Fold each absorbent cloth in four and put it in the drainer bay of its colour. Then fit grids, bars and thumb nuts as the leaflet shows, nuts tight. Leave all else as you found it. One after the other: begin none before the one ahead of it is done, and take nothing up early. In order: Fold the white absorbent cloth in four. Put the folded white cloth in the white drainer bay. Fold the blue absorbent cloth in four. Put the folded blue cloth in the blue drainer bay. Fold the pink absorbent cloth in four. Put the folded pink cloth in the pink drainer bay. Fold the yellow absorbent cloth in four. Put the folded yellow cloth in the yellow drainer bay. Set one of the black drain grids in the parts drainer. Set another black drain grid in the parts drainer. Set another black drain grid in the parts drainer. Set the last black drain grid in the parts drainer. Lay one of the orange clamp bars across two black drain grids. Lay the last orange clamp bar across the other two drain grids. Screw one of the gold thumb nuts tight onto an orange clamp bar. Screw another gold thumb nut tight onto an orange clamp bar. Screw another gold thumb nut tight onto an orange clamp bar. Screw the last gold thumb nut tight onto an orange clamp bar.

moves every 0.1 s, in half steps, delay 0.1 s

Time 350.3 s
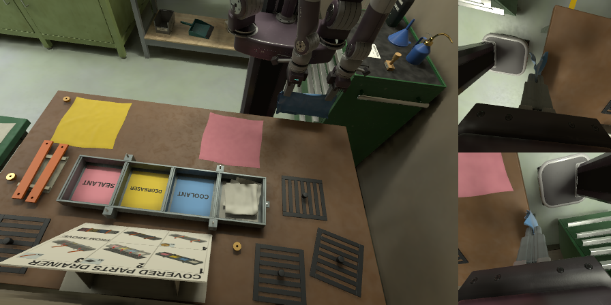C557 R577672435500600500510500600002e556551458 L622672431500600500490500400002e621546448

R500520520 L500520520
R499522512 L499522512
R499526506 L501526506e501522488
R500530502e516522480 L500528502e501528488
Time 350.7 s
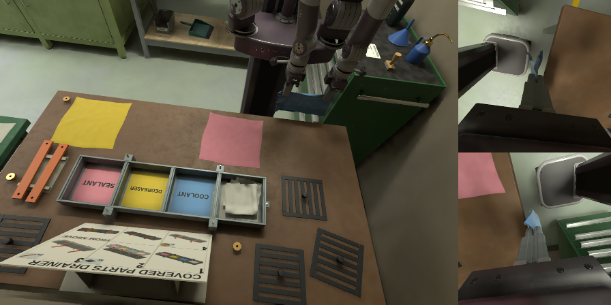C557 R577677438500600500510500600002e559555458 L622677433500600501490501401002e621550445

R500534500e519524474 L498534500e500532480
R500536500500500498500e519526474 L498534498e498532462
R498538498e514530478 L498536498e500534456
R498534496 L500532496
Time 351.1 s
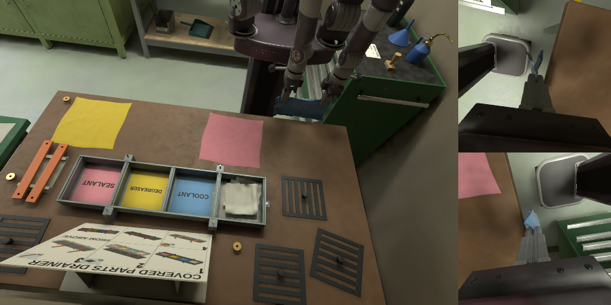C557 R577684437500600500510500600002e563560453 L622684433500600501490501400002e621557438

R497530494 L497530494
R497526492 L497526492
R497526486 L497524486
R496524480 L496524480
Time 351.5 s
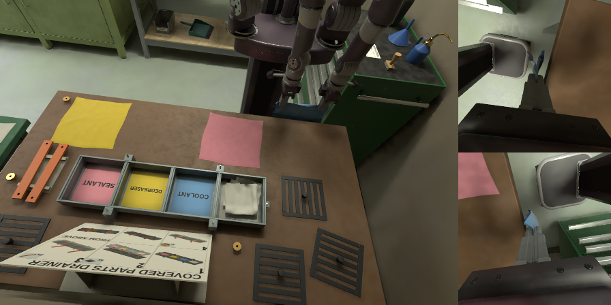C557 R577691435500600500510500600002e565566449 L622691431500600501490501400002e621563432

R496522476 L496522476
R495520472 L497520474
R495516472 L497516472
R495514472 L495512470
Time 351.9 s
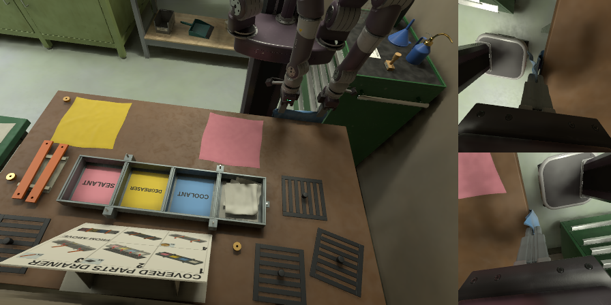C557 R576695429500600501510499600002e564570444 L621696425500600501490501401002e621568428

R495510470 L495508470
R495508468 L495506468e498510478
R495506466e499506488 L494506464e497508470
R494506462e487514487 L494506464e495508474
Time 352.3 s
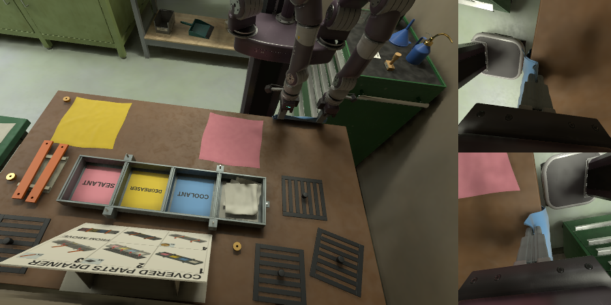C557 R576697422500600500510500600002e563573439 L621698418500600501490501400002e620570423

R492506461e487516487 L494506462e496510484
R494502460e490512481 L494502460e497510492
R494502460 L494502458
R494502458 L494502458
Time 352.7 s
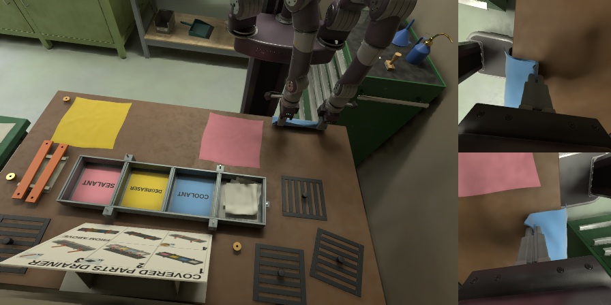C557 R575699414500600501510499600002e561576436 L620699409500600501490501401002e619572421

R494502456 L494502458
R494502460 L494502460
R494502462 L496502460
R494502462 L496502464
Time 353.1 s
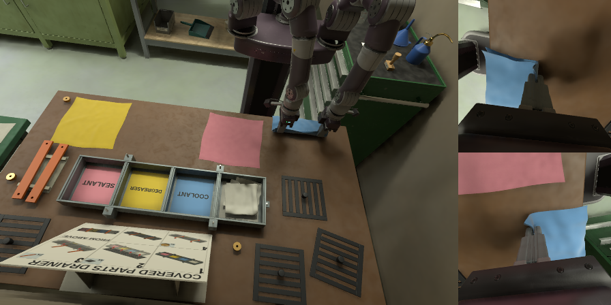C557 R574700405501600501510499600002e559579432 L619700400500600501490501401002e619574418

R494502462 L494500464
R494500464 L494500464
R494500464 L494502464
R494500464 L494500462
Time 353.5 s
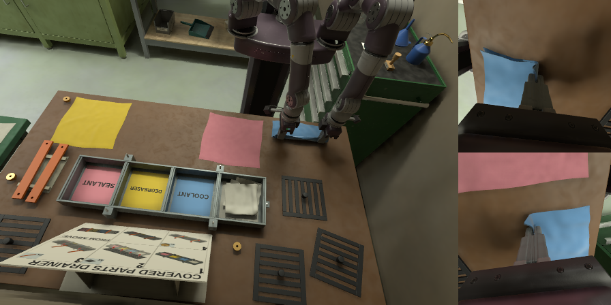C557 R573701397501600501510499600002e557582429 L618701392500600501490501401002e618577416

R494500464 L494500464
R494500464 L494500464
R494500464 L495500466
R495500466 L495498466
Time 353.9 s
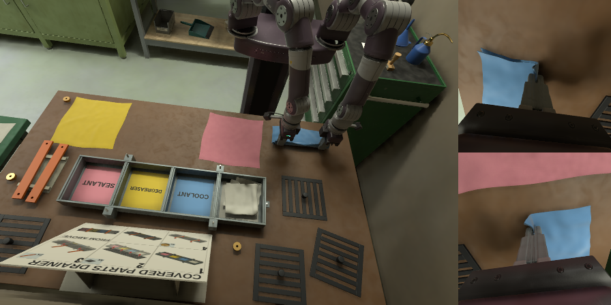C557 R572701389501600501510499600002e556586426 L617701385500600501490501400002e618580414

R496500482 L496498480
R497498494
L500498500
hold
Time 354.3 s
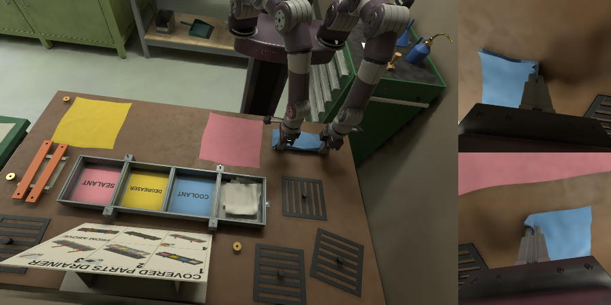C557 R572701386501600500510500600002e555587425 L617701382500600500490500400002e618581413

hold
R498500500500500502508 L498498500500500500515
R498500498500500502518 L498498498500500500520
R498498498 L498498498
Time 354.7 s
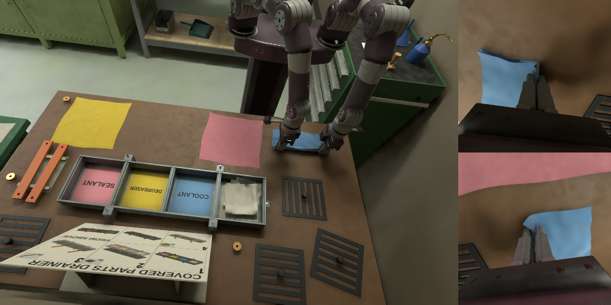C557 R572701386500600501510499600020e555588424 L617701381500600501490501401022e618581413

R498498496 L498498496
R497498494 L497496492
R499498492 L499496490
R499498490 L499498486
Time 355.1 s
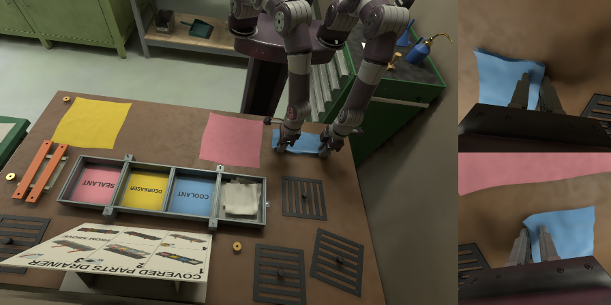C557 R572701384500600500510500600020e555588424 L617701379500600501490501400022e618581413

R497498488500500500503 L496498482498500500503
R497498486 L496498480
R497498486 L496496482
R497498492 L497496486
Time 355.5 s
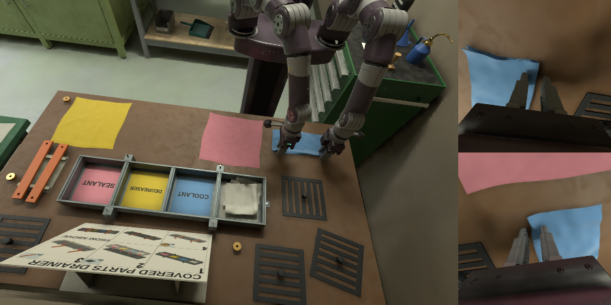C557 R571701381500600501510499600023e554590423 L616701375500600500490500400025e618583412

R498496496498500498507 L497496490500500500507
R500486498 L498488496
R500476502500500500507 L498478502500500500505
R499468506 L501468506
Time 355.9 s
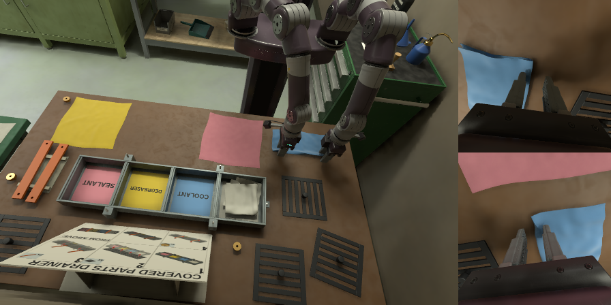C557 R571699380500600500510500600037e554588423 L616699374500600500490500400037e617582412

R499464506500502500504 L501464506500500500504
R501466508500514500500 L505462510
R505472510500528500504 L512464515500500500503
R507476513500536500500 L522466520
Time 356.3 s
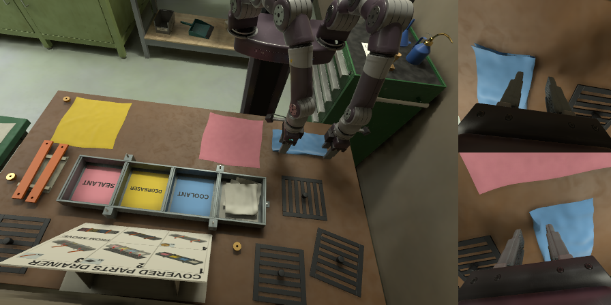C557 R572693381500600500520500598045e554583425 L617692375500600500490500400044e619575415

R512476515500536500503 L533466525500500500503
R516478518500536500500 L539464530
R518480518500536500504 L541466532502500498504
R518482518502536500500 L544468534
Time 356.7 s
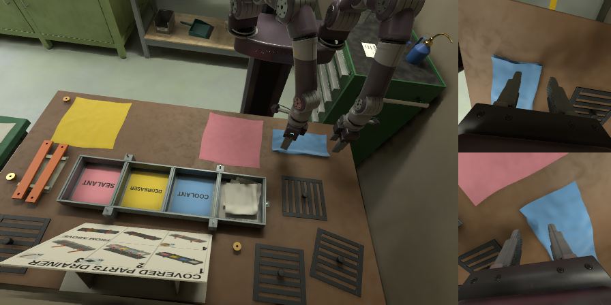C557 R575688384500600500545500589052e556579428 L625685381500600500490500401051e623568420

R518484518502536498504 L542472534500500500503
R520488516500536498500 L535476531500500500500
R520492516500536500500 L529482527
R518496514500536500500 L523486526
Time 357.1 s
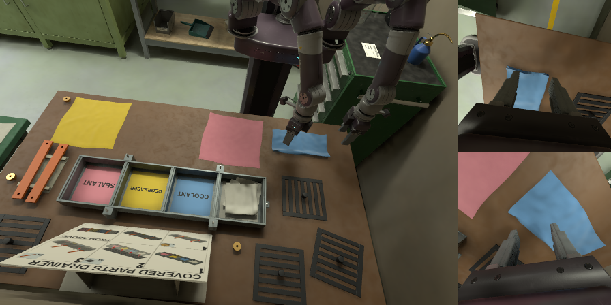C557 R579686388500600500567500574056e558577430 L633680387500600500490500400054e628562424

R517498512500536500505 L516488522
R517498510500534498500 L512490521
R517498510500534498503 L512490521
R517498510500536500500 L512490521
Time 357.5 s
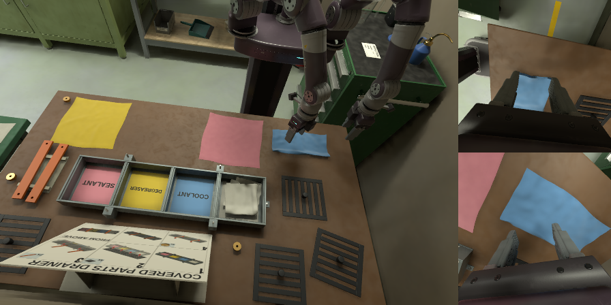C557 R583686389500600500584500555064e560577431 L636678391500600500490500401054e630560427

R519498512500534500500 L512492519
R519500510500534498500 L510492519
R519500510500534498505 L510492519
R519500510500536500500 L508494519
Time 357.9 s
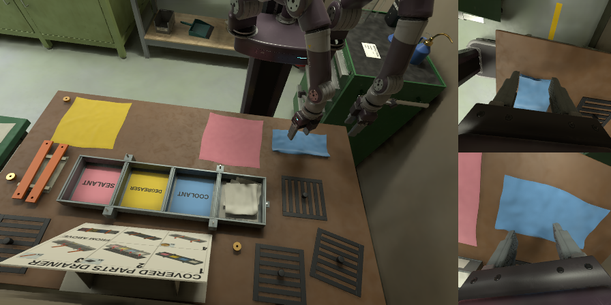C557 R587686391500600500595500532069e563577432 L639677395500600500490500400054e632558430

R521498508500536500503 L508494517
R521500506500534498500 L506494516
R523502508500534498503 L506496516
R523502508500536500500 L503496514
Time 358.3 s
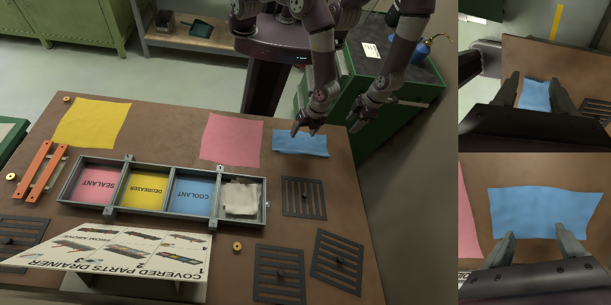C557 R592686393500600500600500506075e565578433 L641676398500600500490500400054e633557431

R521502508500532500500 L501496512
R513500505500520498500
L499498506
hold
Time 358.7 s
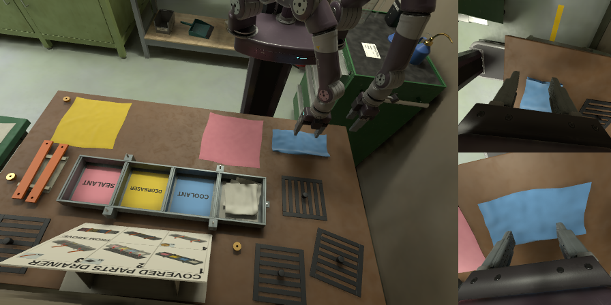C557 R595687393500600500600500490075e567579434 L641676399500600500490500400054e633556432

R498498502500500500500
R498498502
hold
R498502502
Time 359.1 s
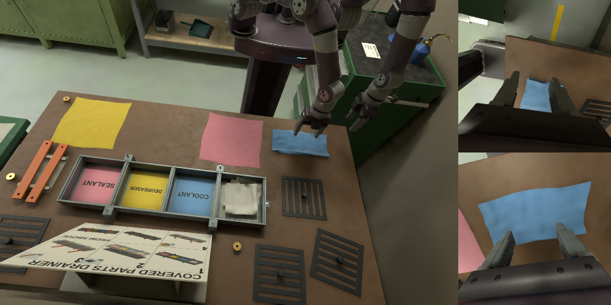C557 R595687393500600500600500490075e567579434 L641676399500600500490500400054e633556432

R498516504
R498530504500502500503
R497536506
R498534504498502500496
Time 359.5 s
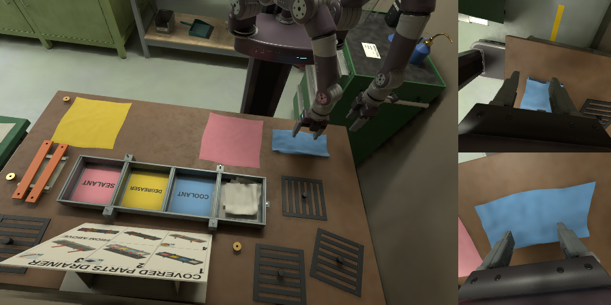C557 R595692394500600501599500489078e568583433 L641676399500600500490500400054e633556432

R498530504498502500500
R498528504500504500500
R496524504
R498520502
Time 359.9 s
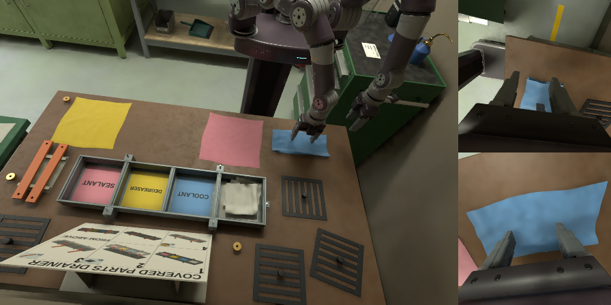C557 R595699394500600500599500487074e569588431 L641676399500600500490500400054e633556432

R498516502
R498514502
R498512502
R498510502
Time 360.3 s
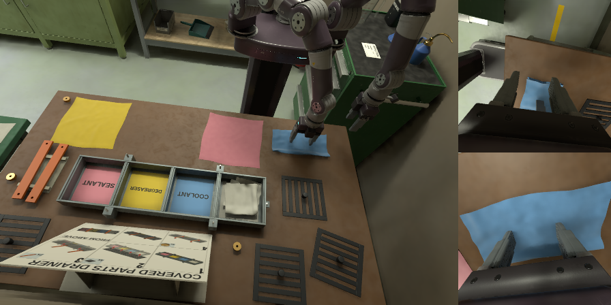C557 R595702394500600500599500487074e569591431 L641676399500600500490500400054e633556432

R498508502
R500506502
hold
hold
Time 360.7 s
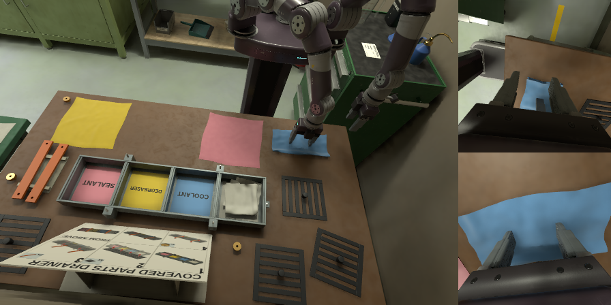C557 R595704394500600500599500487074e570592431 L641676399500600500490500400054e633556432

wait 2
R498502502500502498492
hold
R496502502500500500500
hold
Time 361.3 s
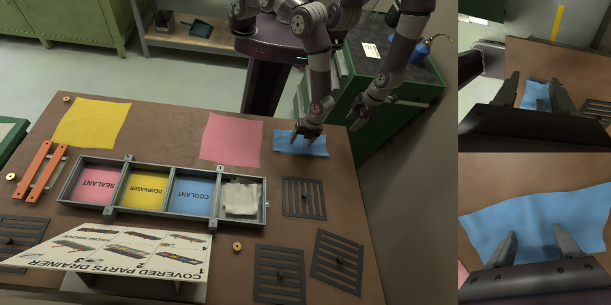C557 R595704394500600500599500487066e570592430 L641676399500600500490500400054e633556432

hold
R498502502500500500493
hold
hold
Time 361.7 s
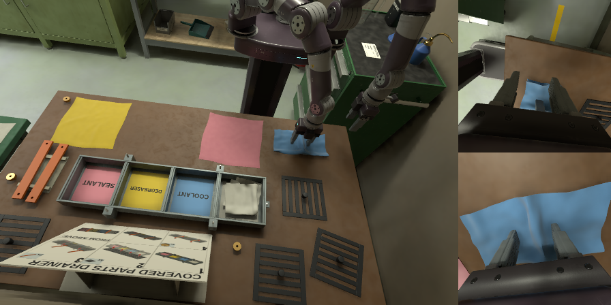C557 R595704394500600500599500487059e570592430 L641676399500600500490500400054e633556432

R498502502500500498493
hold
hold
hold
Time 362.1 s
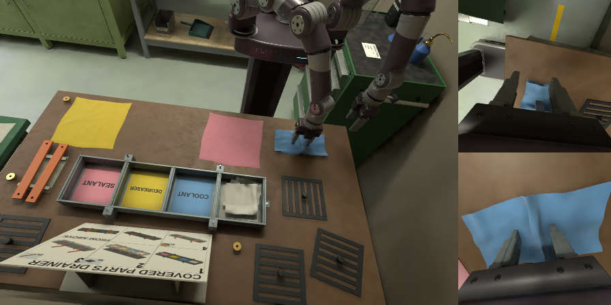C557 R595704394500600500599500487052e569592430 L641676399500600500490500400054e633556432

R498502502500500500494
hold
hold
hold
R498502502500500500493
